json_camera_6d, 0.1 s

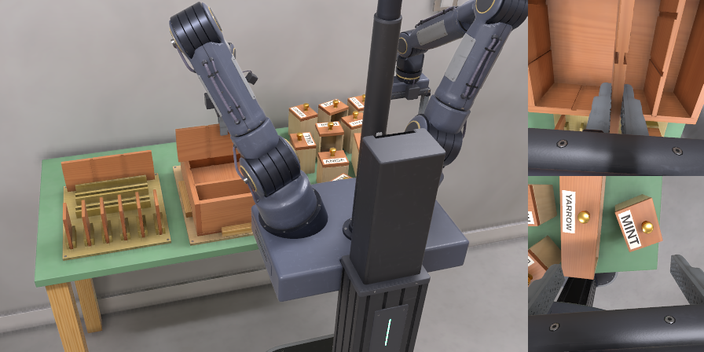R 390 -168 1751, 0 81 59, 96 -16 21, 110. L -114 -131 1727, 0 81 59, 25 57 -78, 9. Base. Camera 1147, 0 -81 -59
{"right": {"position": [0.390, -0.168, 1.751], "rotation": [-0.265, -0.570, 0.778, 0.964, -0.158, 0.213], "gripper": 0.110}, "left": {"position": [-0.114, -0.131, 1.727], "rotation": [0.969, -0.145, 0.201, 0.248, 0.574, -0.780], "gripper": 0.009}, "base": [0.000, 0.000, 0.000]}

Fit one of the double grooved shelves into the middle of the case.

{"right": {"position": [0.390, -0.168, 1.751], "rotation": [-0.265, -0.570, 0.778, 0.964, -0.158, 0.213], "gripper": 0.110}, "left": {"position": [-0.086, -0.124, 1.733], "rotation": [0.969, -0.148, 0.197, 0.247, 0.573, -0.782], "gripper": 0.000}, "base": [0.000, 0.000, 0.000]}
